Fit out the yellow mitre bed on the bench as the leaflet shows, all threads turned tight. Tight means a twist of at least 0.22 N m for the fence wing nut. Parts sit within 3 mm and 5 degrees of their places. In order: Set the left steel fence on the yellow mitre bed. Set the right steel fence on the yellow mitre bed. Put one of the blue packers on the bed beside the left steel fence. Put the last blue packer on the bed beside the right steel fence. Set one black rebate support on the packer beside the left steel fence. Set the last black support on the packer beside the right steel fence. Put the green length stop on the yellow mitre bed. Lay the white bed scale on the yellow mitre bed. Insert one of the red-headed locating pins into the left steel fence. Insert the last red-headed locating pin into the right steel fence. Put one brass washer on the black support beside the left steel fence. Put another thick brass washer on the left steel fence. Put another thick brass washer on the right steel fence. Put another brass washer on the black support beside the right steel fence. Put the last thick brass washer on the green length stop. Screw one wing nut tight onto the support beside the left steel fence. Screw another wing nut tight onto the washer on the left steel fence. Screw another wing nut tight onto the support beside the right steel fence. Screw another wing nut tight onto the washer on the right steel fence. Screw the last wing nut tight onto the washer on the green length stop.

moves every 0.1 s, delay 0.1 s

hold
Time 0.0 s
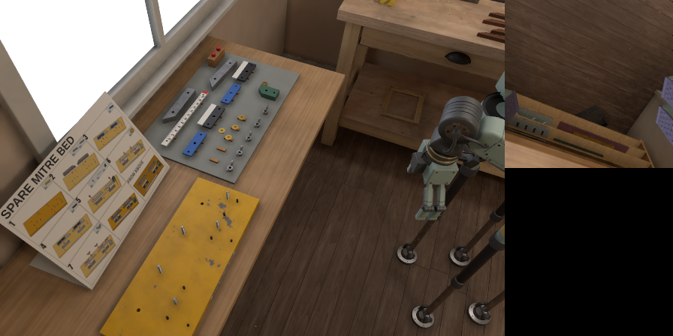C552 R598696391500600500500500400120e677664357

Re497505497
Re492513493
hold
hold
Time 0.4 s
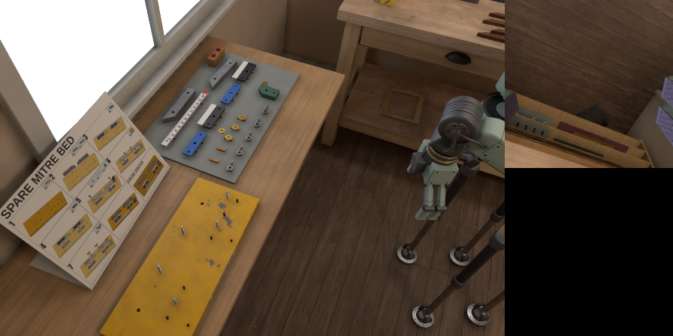C552 R598696391500600500500500400120e675667356

hold
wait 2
B502501499
B508504494
B517508488
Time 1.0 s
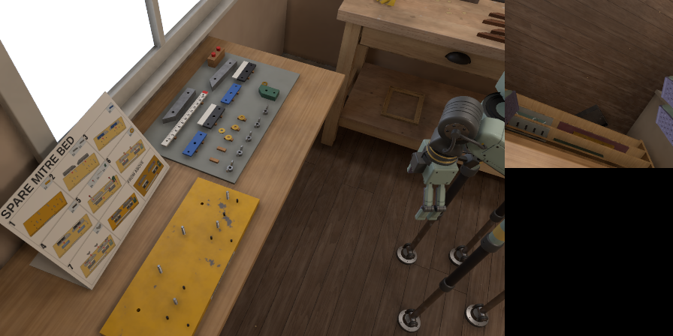C552 R598696391500600500500500400120e674667355

B526513481
B535518475
B543521468
B550524464
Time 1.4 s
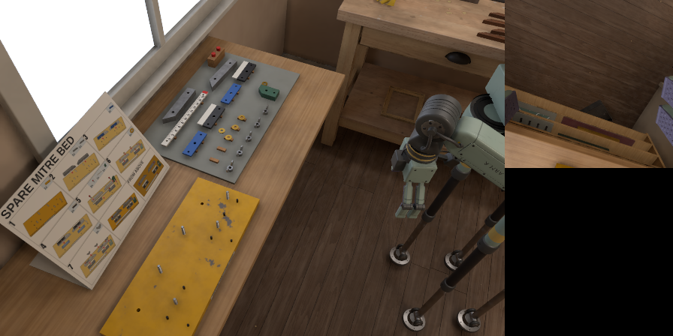C552 R585696392500600500494500400120e660667353

B554526461
B558528458
B560528456
B560528457
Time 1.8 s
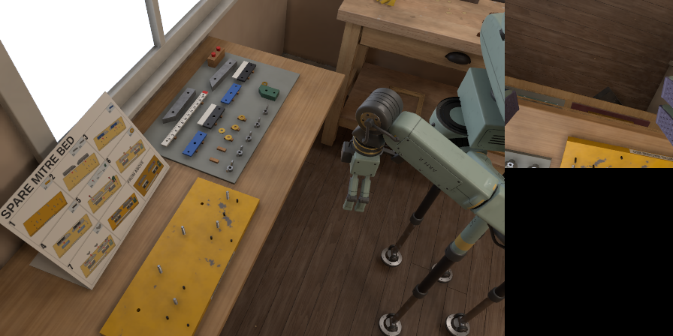C552 R557696397500600500482500402120e626667350

B560528457
B556526459
B552525462
B547523465
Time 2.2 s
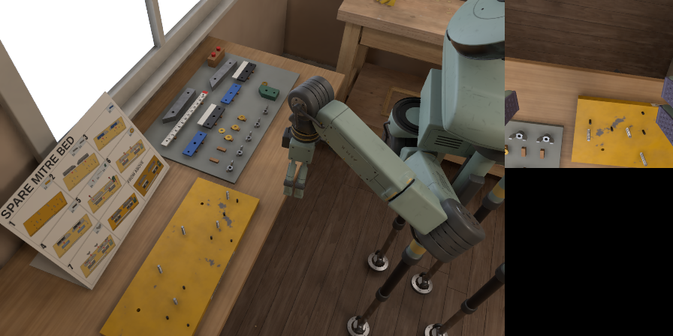C552 R526696407500600500470500405120e589667351

B541520470
B533516476
B523511483
B515507489
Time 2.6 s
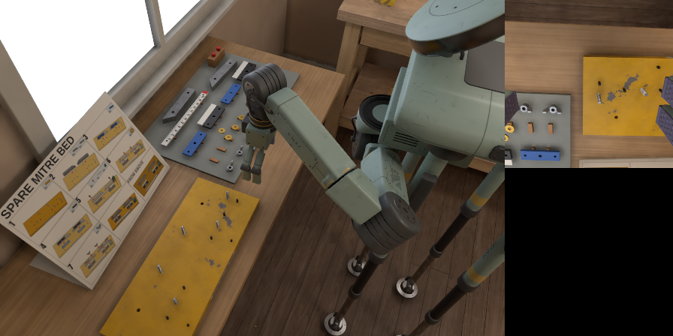C552 R505697417500600500461500408120e563667355

hold
hold
hold
hold
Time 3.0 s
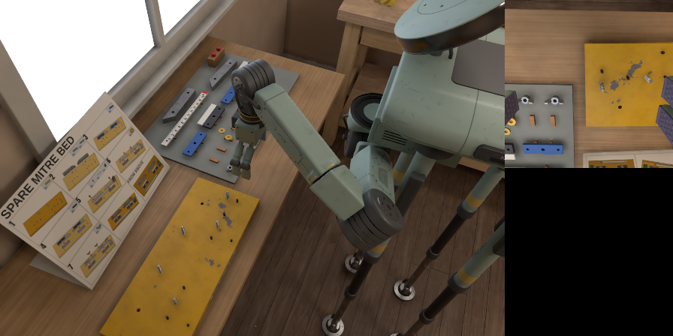C552 R501696419500600500459500409120e557667356

hold
hold
hold
R495502508500497500460
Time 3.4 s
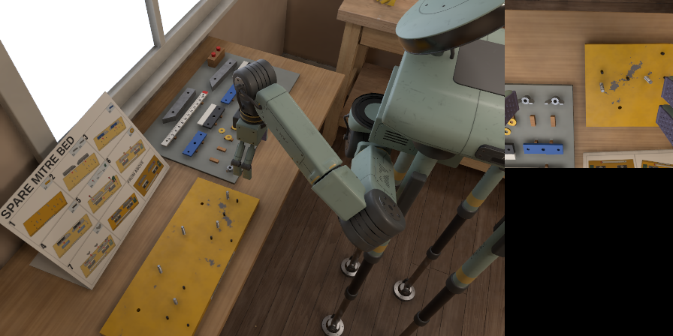C552 R502696419500600500459500409120e557667356

R488505518500494500460
R481508529500489500460e472489514
R477509537500485500460e462493517
R474510542500482500460e453500521
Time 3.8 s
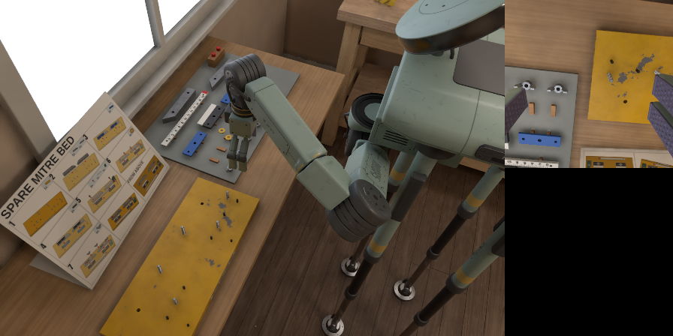C552 R495699429500600500471500404104e551664359

R473511544500480501460e452501525
R472512545500478501460e459492529
R471512545501477501460e461494532
R472511544501477501462e461501532
